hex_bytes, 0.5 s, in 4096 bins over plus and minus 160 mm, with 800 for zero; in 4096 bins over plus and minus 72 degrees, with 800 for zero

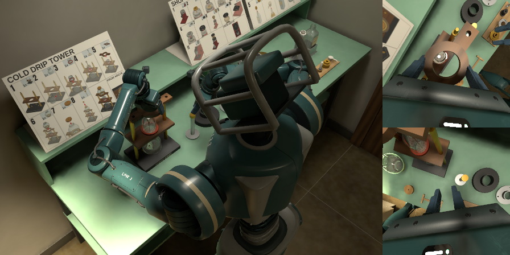R 17 1004 1029, -38 92 9, 25 1 97, 27. L -156 959 986, 14 94 32, 91 0 -41, 92. Base. Camera 1244, 0 74 68, 100 0 0

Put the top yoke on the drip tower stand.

800800800800800800C2383378781F8008008003D6800800800
